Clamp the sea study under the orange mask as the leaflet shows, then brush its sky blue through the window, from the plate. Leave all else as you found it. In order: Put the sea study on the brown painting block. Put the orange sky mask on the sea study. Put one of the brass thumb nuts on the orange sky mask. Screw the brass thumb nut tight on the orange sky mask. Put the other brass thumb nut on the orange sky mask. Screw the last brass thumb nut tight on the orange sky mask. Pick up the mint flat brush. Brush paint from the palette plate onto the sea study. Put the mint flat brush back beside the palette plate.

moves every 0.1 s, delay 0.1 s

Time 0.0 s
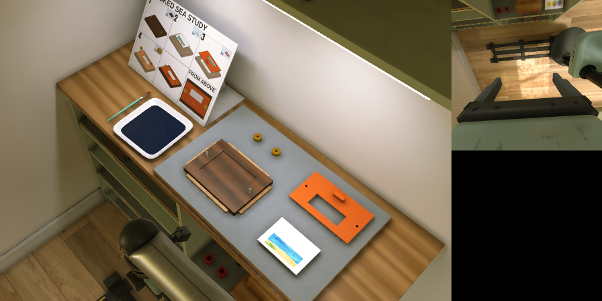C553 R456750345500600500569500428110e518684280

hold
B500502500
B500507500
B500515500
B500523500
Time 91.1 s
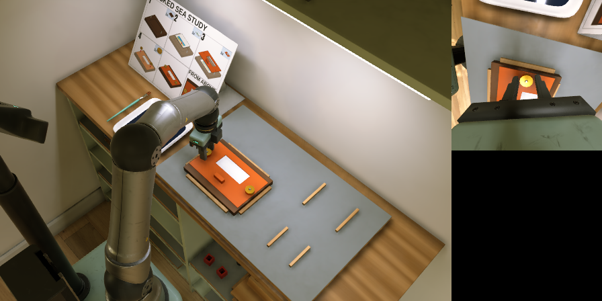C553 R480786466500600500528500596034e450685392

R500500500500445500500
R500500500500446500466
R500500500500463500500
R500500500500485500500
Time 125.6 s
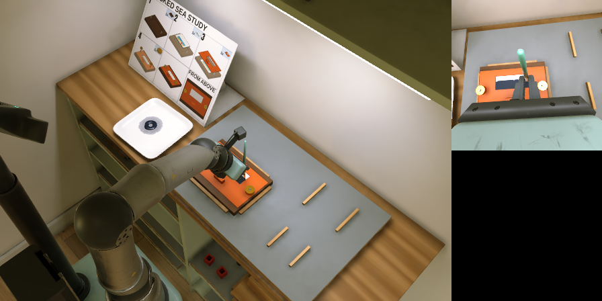C553 R507769442544580541569500427008e442680348

R465484528
R454493538
R448500541
R447504543
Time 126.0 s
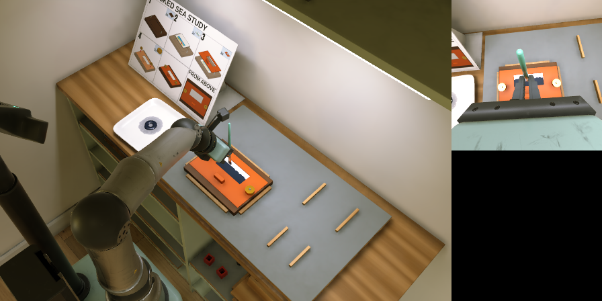C553 R491762455544580541568500427008e439679353

R446504542
R446504542
R447503542
R447503542
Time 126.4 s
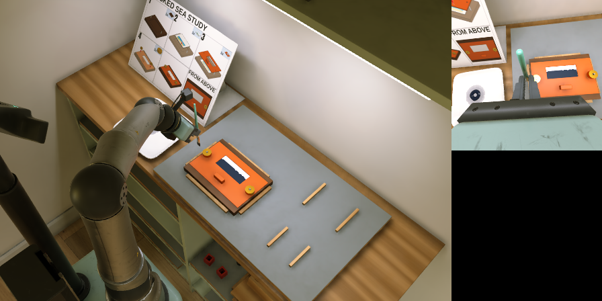C553 R467763473544580541568500427008e436679369

R447504542
R447504542e482508542
R450506540
R458513532
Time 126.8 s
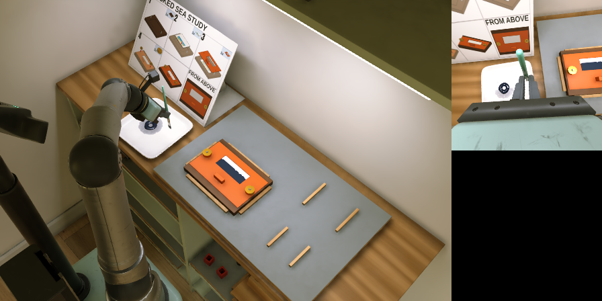C553 R443765492544580541568500427008e428683388

R471523524
R482528514
R492529506
R499520501
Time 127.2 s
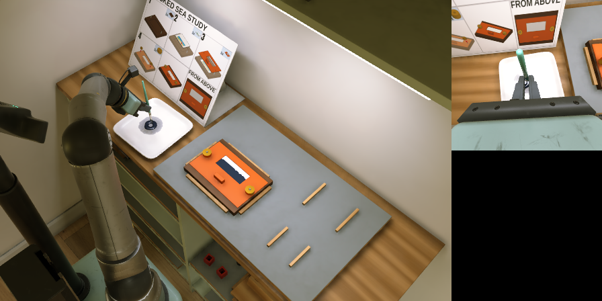C553 R432774500544580541568500427008e424686397

R500510501
hold
R500502500
hold
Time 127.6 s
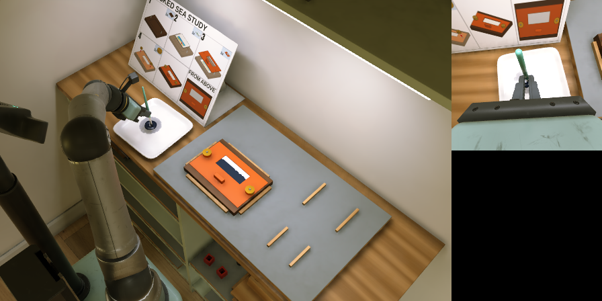C553 R432779501544579542569500427008e423687400

R500502500500500500500
hold
hold
R502491498
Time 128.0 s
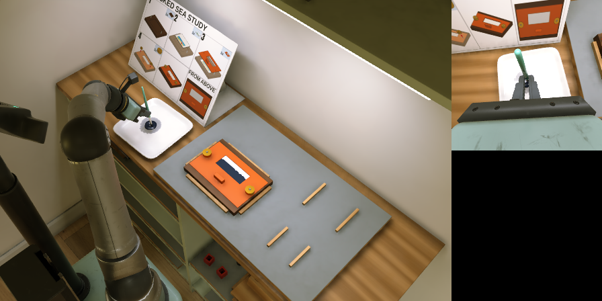C553 R432779501545579542568500427008e422687400

R505479496
R514465491
R524459485
R538468475
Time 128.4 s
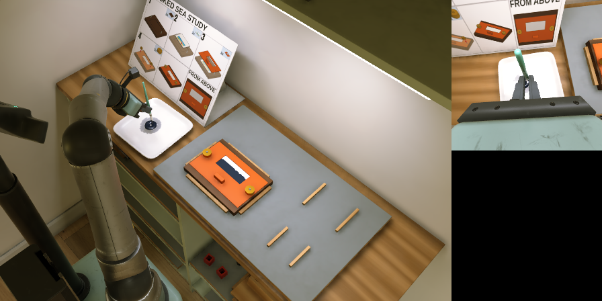C553 R434771499544579542569500427008e425685394

R548483468
R553493465
R554498464
R554500464
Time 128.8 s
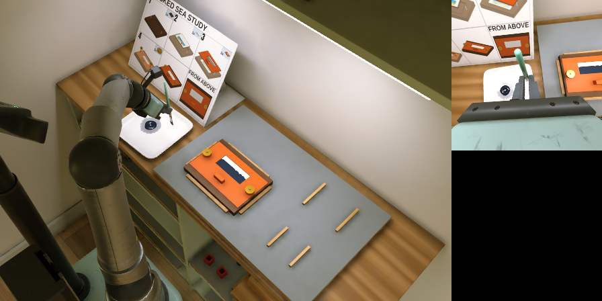C553 R454761486544579542569500427008e433680378

R554500464
R553500464
R550501466
R541505472
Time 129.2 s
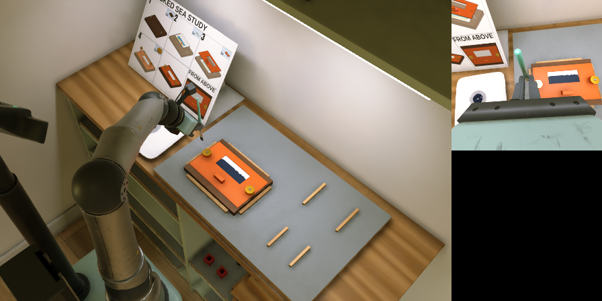C553 R478761471544579542569500427008e438679364

R530511480
R516518490
R506522496
R501517499
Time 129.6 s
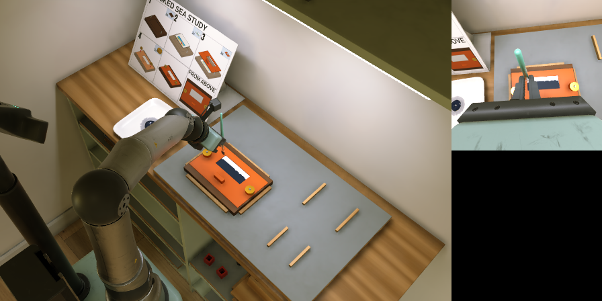C553 R491766462544579542569500427008e439679361

R500508500
R500503500
R500502500
hold
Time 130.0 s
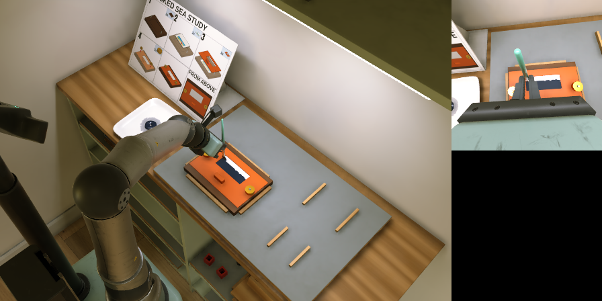C553 R492770461544579542569500427008e439679363

hold
hold
R503502497
R506501494
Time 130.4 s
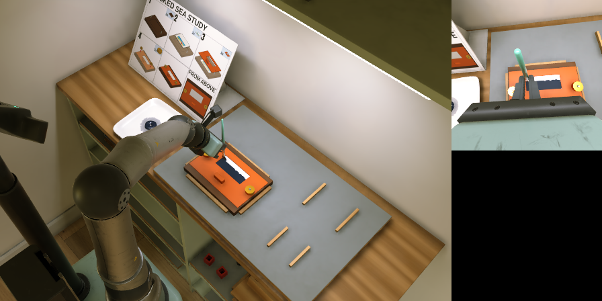C553 R492770461544579542569500427008e439679363

R509501490
R511501488
R513501486
R514501486
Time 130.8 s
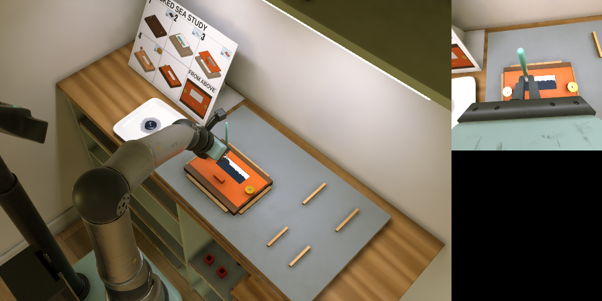C553 R495770458544579543569501427008e439679360

R514501485
R514501485e504501490
R514501485
R514501486
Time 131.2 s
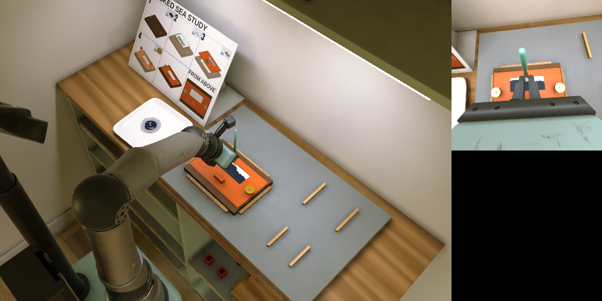C553 R501770451544579542569500427008e440679357

R513501486
R512501487
R510502489
R508500492
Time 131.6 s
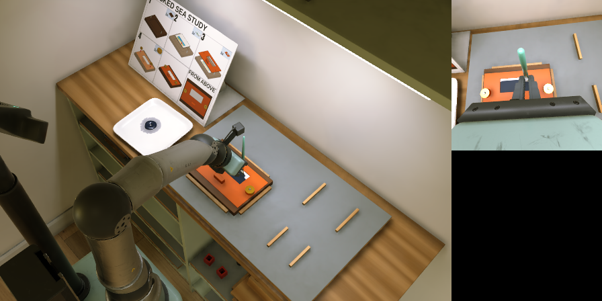C553 R507770445544579542569501427008e441679352

R504490496
R498479502
R481478515
R464484528
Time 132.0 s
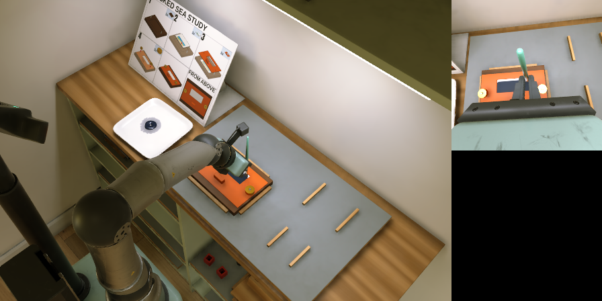C553 R508766444544579542569500427008e441680349

R453493536
R448500540
R446504542
R445504542
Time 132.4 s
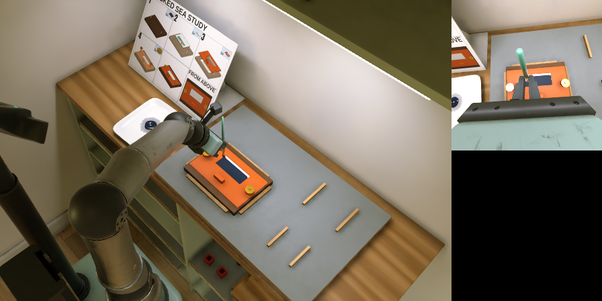C553 R486762461545579541568500427008e438679358

R445504541
R445504541
R446503541
R446503541
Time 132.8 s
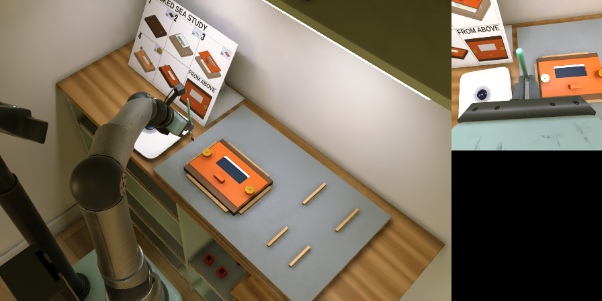C553 R462764478545579541568500427008e435680374

R446504541e484508541
R448506539
R457514532
R470523524
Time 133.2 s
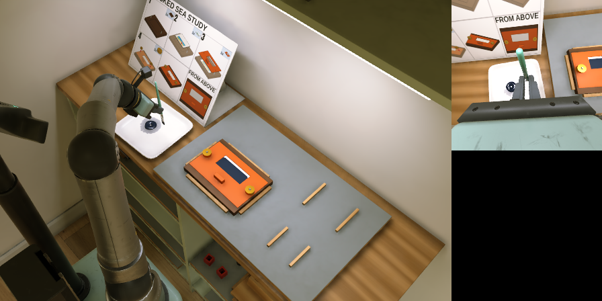C553 R441765494544579541568500427008e429683388

R483528514
R492528505
R498520501
R500510500
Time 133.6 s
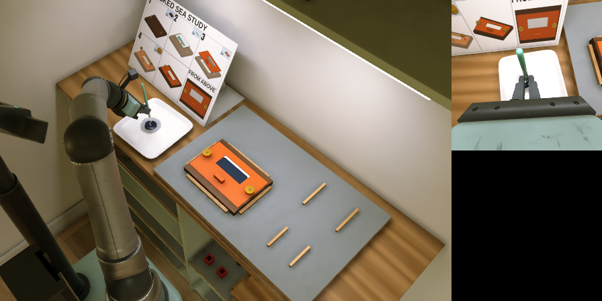C553 R432777501544579542568500427008e424687399

hold
hold
R501502500
hold
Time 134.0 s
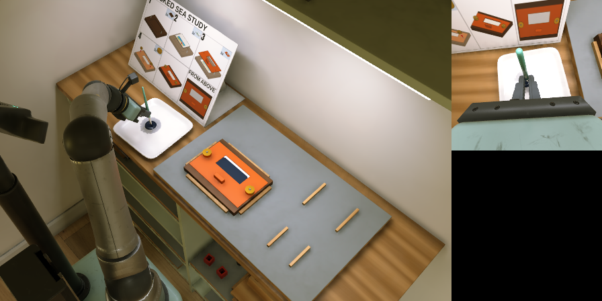C553 R432779501544579542569500427008e424687400

R501498499
R503488498
R508475496
R517462490
